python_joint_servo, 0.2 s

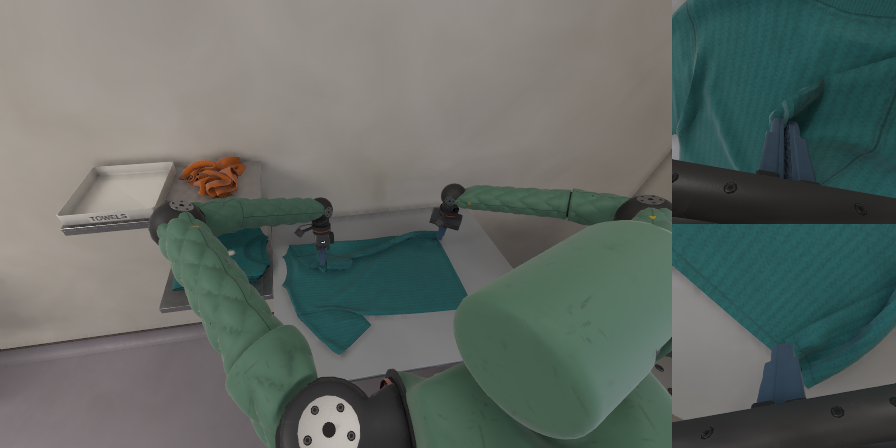R joints 91 47 -109 95 -91 71 -101, 819 -281 85, -1 0 -100, 51 86 0, 0. L joints 94 38 -118 94 108 -77 -40, 749 205 67, -35 0 -94, 94 3 -35, 3. Torso joints 737. Base. Camera -29 252 966, 73 -9 -67, -11 -99 2
right.servo_j([1.585, 0.812, -1.903, 1.660, -1.595, 1.246, -1.756])
right.gripper.move(0.000)
left.servo_j([1.649, 0.665, -2.061, 1.637, 1.891, -1.344, -0.690])
left.gripper.move(0.003)
torso.move(0.737)
base.move(0.000, 0.000, 0.000)

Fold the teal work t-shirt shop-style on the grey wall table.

right.servo_j([1.577, 0.809, -1.901, 1.639, -1.591, 1.241, -1.756])
left.servo_j([1.636, 0.667, -2.062, 1.642, 1.879, -1.333, -0.685])
left.gripper.move(0.000)
